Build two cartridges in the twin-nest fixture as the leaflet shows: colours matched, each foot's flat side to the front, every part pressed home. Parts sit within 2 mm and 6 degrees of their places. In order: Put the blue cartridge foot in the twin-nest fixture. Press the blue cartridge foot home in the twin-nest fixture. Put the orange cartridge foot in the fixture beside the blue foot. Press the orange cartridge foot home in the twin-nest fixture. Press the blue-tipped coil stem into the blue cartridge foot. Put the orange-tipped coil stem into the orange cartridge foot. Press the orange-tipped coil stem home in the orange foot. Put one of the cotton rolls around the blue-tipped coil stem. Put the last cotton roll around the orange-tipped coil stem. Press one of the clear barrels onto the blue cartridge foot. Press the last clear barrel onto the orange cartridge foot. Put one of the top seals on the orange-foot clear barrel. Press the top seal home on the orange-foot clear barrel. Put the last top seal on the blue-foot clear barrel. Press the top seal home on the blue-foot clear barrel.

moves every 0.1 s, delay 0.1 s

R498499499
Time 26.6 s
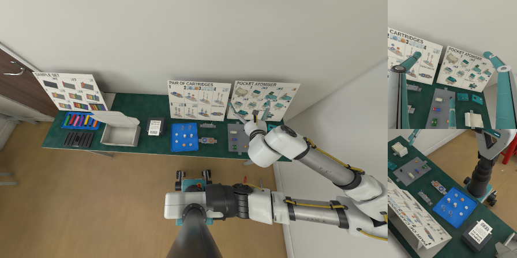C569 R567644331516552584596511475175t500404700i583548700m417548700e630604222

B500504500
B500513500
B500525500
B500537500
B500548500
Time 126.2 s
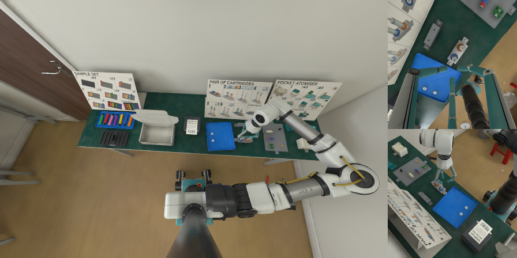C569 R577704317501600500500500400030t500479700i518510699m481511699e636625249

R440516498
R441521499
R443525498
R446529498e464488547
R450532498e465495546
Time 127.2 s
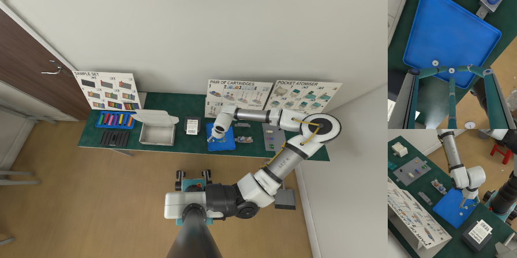C569 R535726316500600500500500400030t500479700i518510699m481511699e607608288

hold
hold
hold
R500505499
R500510499
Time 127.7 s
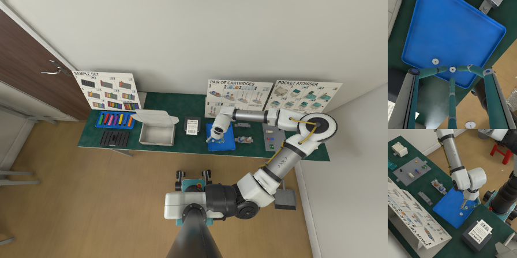C569 R534727315500600500500500400030t500479700i518510699m481511699e606610290

R500512499
R499510500
hold
R499502499
hold
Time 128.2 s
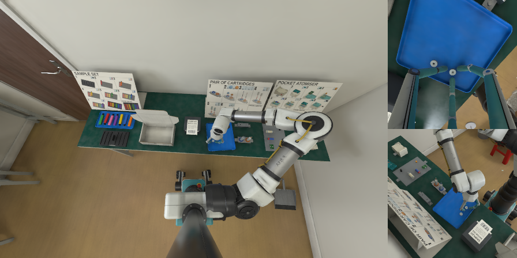C569 R534732315500600500499500400030t500479700i518510699m481511699e605611292

hold
Rt500506500i497498501m504498501
R499500498
Rt500506500i496498500m504498500
Rt500506500i495497500m505497500
Rt500506500i495497500m505497500
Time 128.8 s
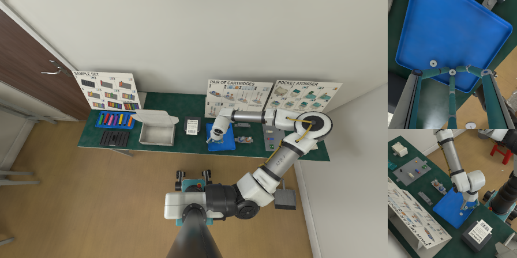C569 R534732315500600500499500400019t500486700i515508700m485508700e605611292

R500499499t500506500i495498500m505497500
R500496499t500503498i496498498m505498498
R501492499t500504498i494497497m506497497
R506486499t500503498m507496497
R513481499m506497498
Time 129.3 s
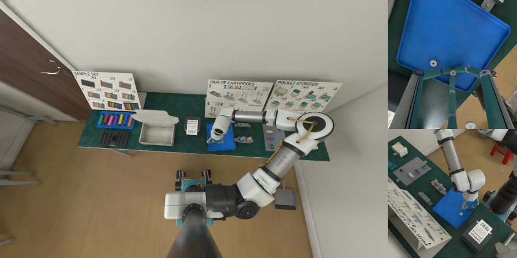C569 R535730315500600500500500400014t500489699i512507699m487507700e606611291

R525477499
R535473500
R545471500e544513453
R551471500e545519449
R555472500e542524447
